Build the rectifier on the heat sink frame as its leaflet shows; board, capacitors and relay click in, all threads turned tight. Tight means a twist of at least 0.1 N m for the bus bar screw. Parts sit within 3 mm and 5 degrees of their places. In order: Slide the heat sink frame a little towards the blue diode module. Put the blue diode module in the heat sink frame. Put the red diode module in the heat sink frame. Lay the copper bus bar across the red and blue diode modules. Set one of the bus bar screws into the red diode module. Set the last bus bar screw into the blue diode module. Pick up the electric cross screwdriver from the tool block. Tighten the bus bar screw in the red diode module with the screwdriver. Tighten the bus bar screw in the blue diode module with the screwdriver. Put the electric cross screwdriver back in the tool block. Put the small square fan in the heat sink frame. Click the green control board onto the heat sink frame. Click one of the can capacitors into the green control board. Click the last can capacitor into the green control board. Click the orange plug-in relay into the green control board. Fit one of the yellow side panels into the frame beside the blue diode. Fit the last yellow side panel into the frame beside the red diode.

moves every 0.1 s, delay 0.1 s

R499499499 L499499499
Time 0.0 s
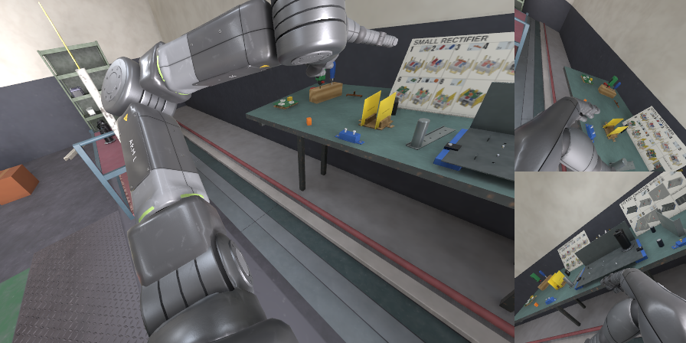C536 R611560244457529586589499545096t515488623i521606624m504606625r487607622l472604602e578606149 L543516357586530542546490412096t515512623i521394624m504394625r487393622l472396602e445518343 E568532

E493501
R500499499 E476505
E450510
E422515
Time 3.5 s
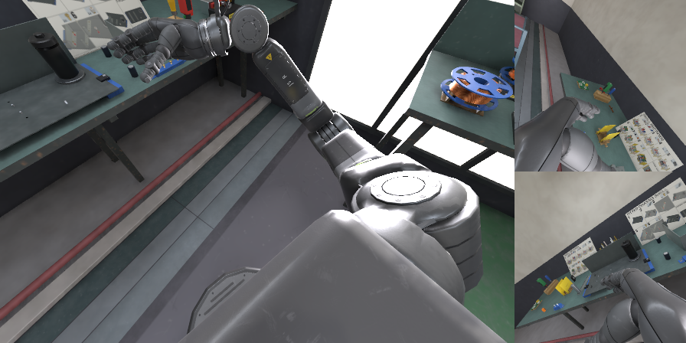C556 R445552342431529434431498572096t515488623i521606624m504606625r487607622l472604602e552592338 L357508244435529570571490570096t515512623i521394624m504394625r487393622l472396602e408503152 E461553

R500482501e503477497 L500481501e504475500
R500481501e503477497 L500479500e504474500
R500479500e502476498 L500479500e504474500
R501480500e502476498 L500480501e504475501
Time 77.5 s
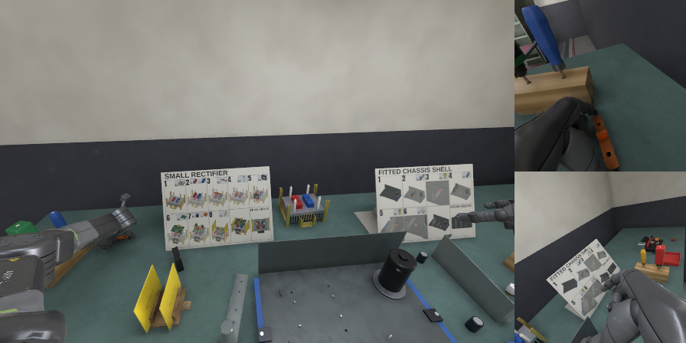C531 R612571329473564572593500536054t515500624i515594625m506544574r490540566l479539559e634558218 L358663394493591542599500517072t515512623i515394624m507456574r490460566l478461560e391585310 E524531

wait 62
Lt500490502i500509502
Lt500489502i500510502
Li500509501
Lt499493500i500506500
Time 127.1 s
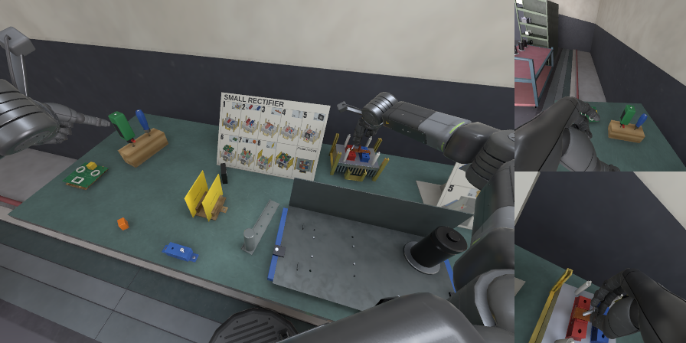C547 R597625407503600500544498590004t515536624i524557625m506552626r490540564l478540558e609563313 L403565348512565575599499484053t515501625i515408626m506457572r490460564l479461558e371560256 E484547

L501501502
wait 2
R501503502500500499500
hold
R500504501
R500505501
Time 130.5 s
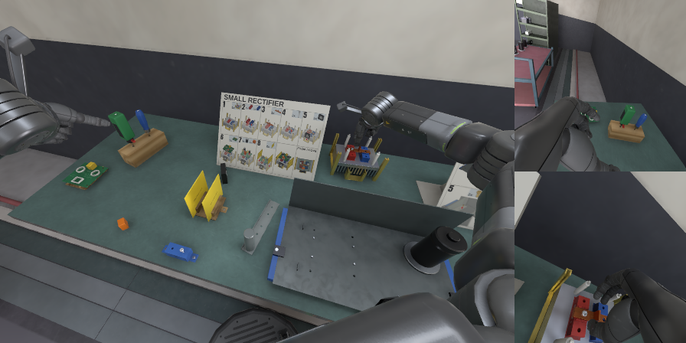C547 R597622407504600501545497589030t515525625i524570625m506570625r490540566l478540559e610562312 L403565348513565575599499484053t515501625i515408626m506457572r490460564l479461558e371560256 E484547

R483465490499498500500
R471475484500496500500
R463487479500495500500
R459497475499495501500e508494492
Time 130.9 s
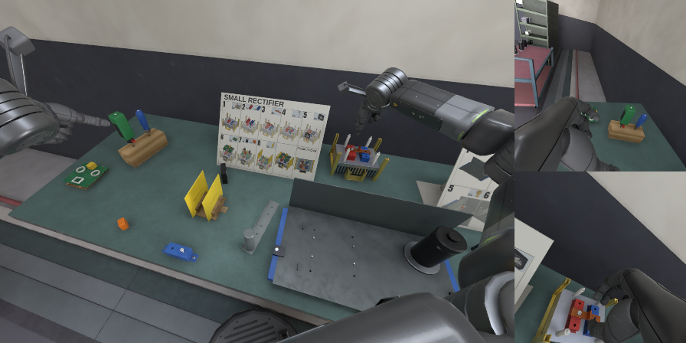C547 R589606402504600501542497591029t515525625i524569625m506569625r490540566l478540559e613557309 L403565348512565575599499484053t515501625i515408626m506457572r490460564l479461558e371560256 E484547

R457502474499494501500e505494495
R457505474499494501500
R456505474499494501500
R456506474499494501500
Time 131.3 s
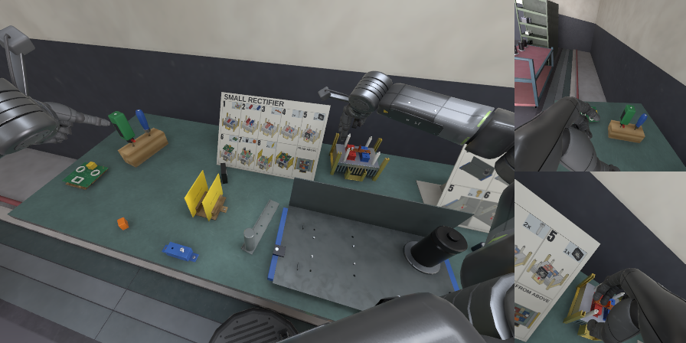C547 R571604390503600502534497594029t515525625i524569625m506569625r490540566l478540559e614556308 L403565348513565575599499484053t515501625i515408626m506457572r490460564l479461558e371559257 E484547

R456505474499494500500
R456505474499494500500
R456505474499494501500
R457504475499495501500
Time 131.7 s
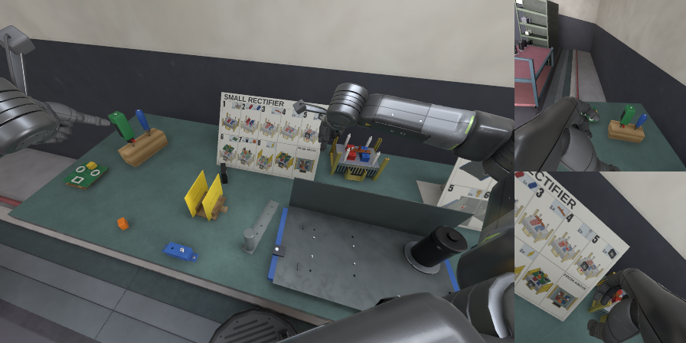C547 R551606378503600501525498597029t515525625i524569625m506569625r490540566l478540559e611557312 L403565348512565575599499484053t515501625i515408626m506457572r490460564l479461558e371559257 E484547

R457504475499495501500 L501501502
R457505474499494501500
R456505474499494500500e475498519
R456505474500494500500e471497520
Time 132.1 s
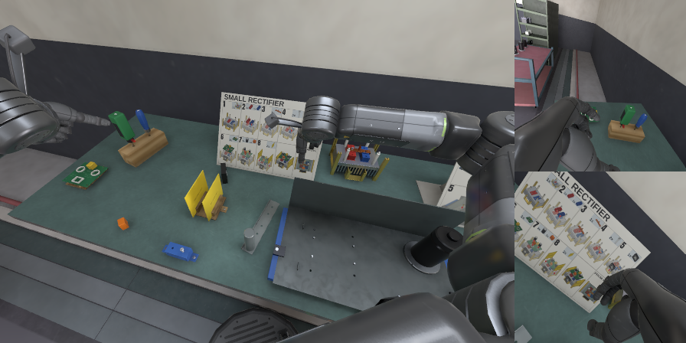C547 R532607366502600501517499599029t515525625i524569625m506569625r490540566l478540559e603558318 L403565348512565575599499484053t515501625i515408626m506457572r490460564l479461558e371559257 E484547

R456504474500494501500
R457504474499494501500
R457505474499494500500
R456505474499494500500
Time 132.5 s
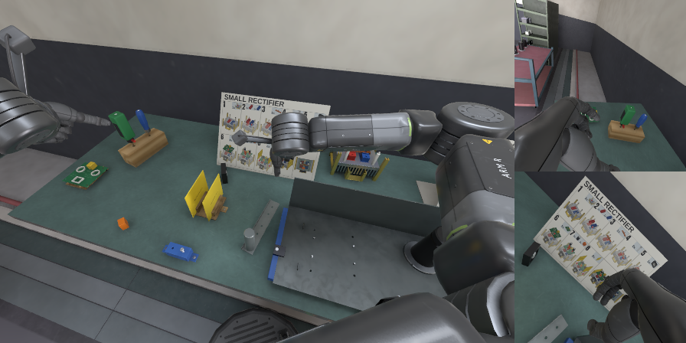C547 R512608353501600501508499600029t515525625i524569625m506569625r490540566l478540559e590558327 L403565348512565575599499484053t515501625i515408626m506457572r490460564l479461558e371559257 E484547

R455504474499494501500
R456504474500495501500
R457504474500495500500
R456504473499494500500e448494508
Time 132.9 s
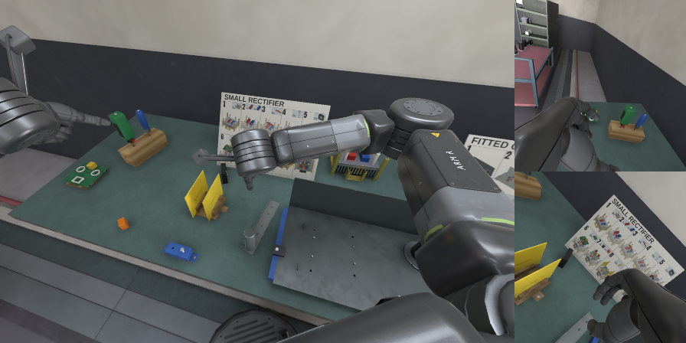C547 R493609341501600501500499600029t515525625i524569625m506569625r490540566l478540559e571560333 L403565348512565575599499484053t515501625i515408626m506457572r490460564l479461558e371559257 E484547

R457504474499494501500e448489504
R457504474500494501500e446493500
R456505474500494501500
R457505474499494501500
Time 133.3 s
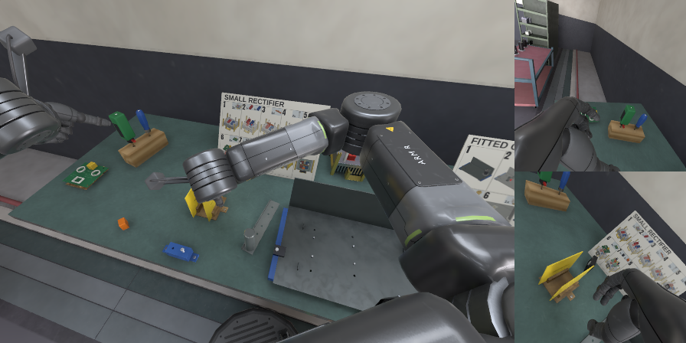C547 R473611329501600501491499600029t515525625i524569625m506569625r490540566l478540559e549558335 L403565348512565575599499484053t515501625i515408626m506457572r490460564l479461558e372560257 E484547

R458506474499494501500
R459511476500495501500
R463519478500495501500e456516485
R472529483500496500500e466526485
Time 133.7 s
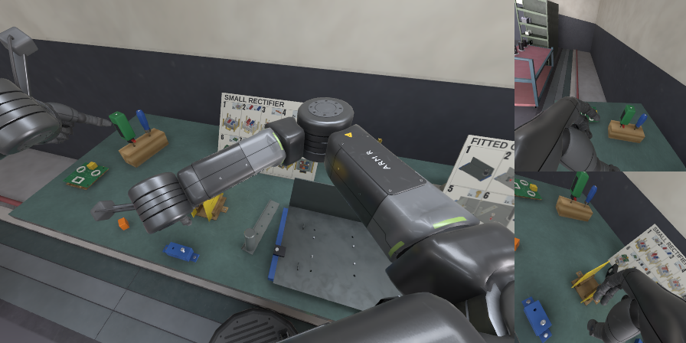C547 R455614317500600500483500598029t515525625i524569625m506569625r490540566l478540559e529560332 L403565349512565575599499484053t515501625i515408626m506457572r490460564l479461558e372560257 E484547

R481538489e477533486
R490541495500499501500e488539487
R497541499e498543488
R500538501e501539488
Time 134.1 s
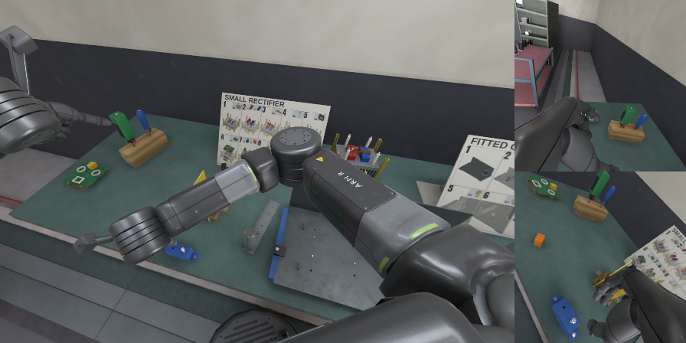C547 R445628311500600500479500598029t515525625i524569625m506569625r490540566l478540559e521574327 L403565349512565575599499484053t515501625i515408626m506457572r490460564l479461558e372560258 E484547

R501531502e501530489
R501519502e499517492
Re497506496
hold
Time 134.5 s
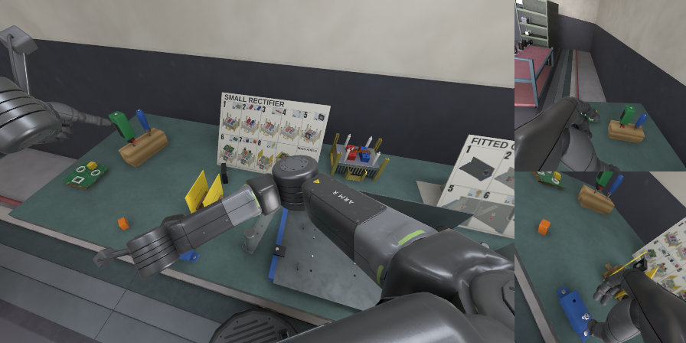C547 R445641311500600500479500598029t515525625i524569625m506569625r490540566l478540559e523587323 L403565349512565575599499484053t515501625i515408626m506457572r490460564l479461558e372560257 E484547

hold
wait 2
R500501501
R500500500
hold
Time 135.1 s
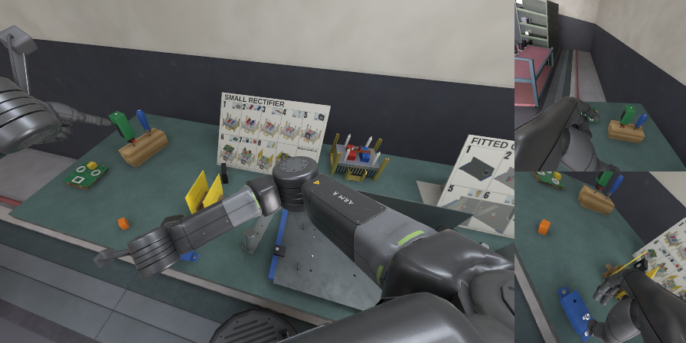C547 R445640311500600501479499598029t515525625i524569625m506569625r490540566l478540559e523587323 L403565349512565575599499484053t515501625i515408626m506457572r490460564l479461558e372560257 E484547

R501501501
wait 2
R501507501499499500500
R501513500
R501515500e497510494
